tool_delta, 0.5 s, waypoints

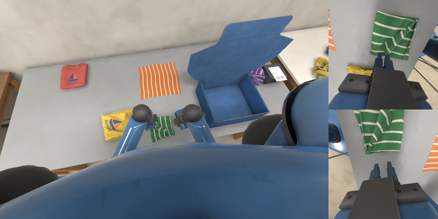R 81 717 234, -14 98 15, -35 -19 92, 23. L -71 725 231, 9 99 12, 21 10 -97, 10. Base. Camera 1594, 0 92 40, 100 0 0

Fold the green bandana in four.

R500500500 L521473522492498506503 B500500500
